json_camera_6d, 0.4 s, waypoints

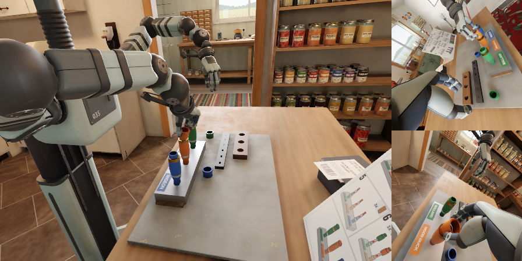R -36 1 666, -15 80 57, 52 -43 74, 27, tips 13 20 104, 20 59 105, 5 59 105, -8 36 47. L 60 -175 870, 8 89 46, -37 -40 84, 39, tips 12 -13 105, 20 -65 106, 5 -65 105, -9 -34 55. Base. Camera 460, -8 -89 -45
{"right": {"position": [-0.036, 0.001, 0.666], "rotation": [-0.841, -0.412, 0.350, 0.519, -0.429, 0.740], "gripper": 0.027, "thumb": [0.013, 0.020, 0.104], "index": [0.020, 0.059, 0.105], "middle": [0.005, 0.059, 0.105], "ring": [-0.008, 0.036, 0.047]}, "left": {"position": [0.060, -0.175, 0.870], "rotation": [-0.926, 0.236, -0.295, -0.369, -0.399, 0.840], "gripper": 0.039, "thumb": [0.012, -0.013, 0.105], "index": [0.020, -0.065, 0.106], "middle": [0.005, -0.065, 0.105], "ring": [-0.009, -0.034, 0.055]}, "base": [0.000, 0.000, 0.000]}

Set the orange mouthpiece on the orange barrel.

{"right": {"position": [-0.041, 0.003, 0.669], "rotation": [-0.860, -0.233, 0.454, 0.510, -0.436, 0.742], "gripper": 0.012, "thumb": [0.013, 0.029, 0.102], "index": [0.020, 0.056, 0.104], "middle": [0.005, 0.054, 0.104], "ring": [-0.008, 0.035, 0.047]}, "left": {"position": [0.060, -0.175, 0.870], "rotation": [-0.926, 0.236, -0.295, -0.369, -0.398, 0.840], "gripper": 0.039, "thumb": [0.012, -0.014, 0.105], "index": [0.020, -0.064, 0.106], "middle": [0.005, -0.065, 0.105], "ring": [-0.009, -0.034, 0.055]}, "base": [0.000, 0.000, 0.000]}
